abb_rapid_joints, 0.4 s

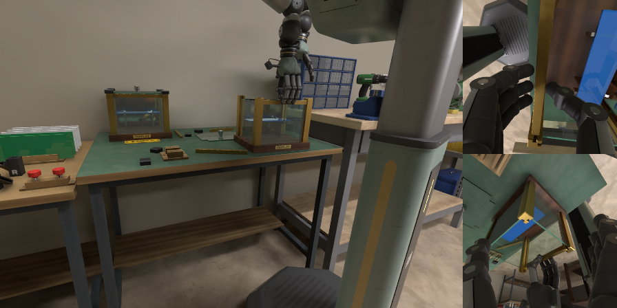R joints 122 64 -123 123 -70 24 -61, 405 -262 1074, -14 27 -95, -87 -50 -2, 126, tips 0 -76 145, 23 74 147, 0 74 147, -23 74 147. L joints 101 -6 -109 116 -67 6 10, 299 -67 979, -7 3 -100, 94 -34 -7, 16, tips 0 17 145, 23 -16 146, 0 -16 146, -23 -16 146. Torso joints 824. Base. Camera -238 667 1027, 72 -63 -29, -65 -76 3
T_ROB_R: MoveAbsJ [122.0,63.8,-122.7,123.2,-69.9,24.4,-60.7], vmax, fine, tool0;
T_ROB_R: g_MoveTo 126.1;
T_ROB_R: Set_thumb [0.0,-75.7,144.9];
T_ROB_R: Set_index [23.0,74.0,146.9];
T_ROB_R: Set_middle [0.0,74.0,146.8];
T_ROB_R: Set_ring [-23.0,74.0,146.9];
T_ROB_L: MoveAbsJ [101.3,-5.7,-108.6,115.7,-67.1,5.9,9.9], vmax, fine, tool0;
T_ROB_L: g_MoveTo 15.9;
T_ROB_L: Set_thumb [0.0,17.4,144.6];
T_ROB_L: Set_index [23.0,-16.1,146.4];
T_ROB_L: Set_middle [0.0,-16.2,146.1];
T_ROB_L: Set_ring [-23.0,-16.1,146.3];
Set_torso [824.4];
Set_base [0.0,0.0,0.0];

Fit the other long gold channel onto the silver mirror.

T_ROB_R: MoveAbsJ [121.9,63.6,-122.7,123.2,-69.9,24.4,-60.5], vmax, fine, tool0;
T_ROB_R: Set_thumb [0.0,-75.5,145.5];
T_ROB_R: Set_index [23.0,73.9,147.0];
T_ROB_R: Set_middle [0.0,73.9,146.9];
T_ROB_R: Set_ring [-23.0,73.9,147.0];
T_ROB_L: MoveAbsJ [105.4,2.6,-106.2,122.5,-68.5,7.9,5.6], vmax, fine, tool0;
T_ROB_L: g_MoveTo 25.2;
T_ROB_L: Set_thumb [0.0,22.3,144.5];
T_ROB_L: Set_index [23.0,-20.8,146.4];
T_ROB_L: Set_middle [0.0,-20.9,146.2];
T_ROB_L: Set_ring [-23.0,-20.6,146.3];
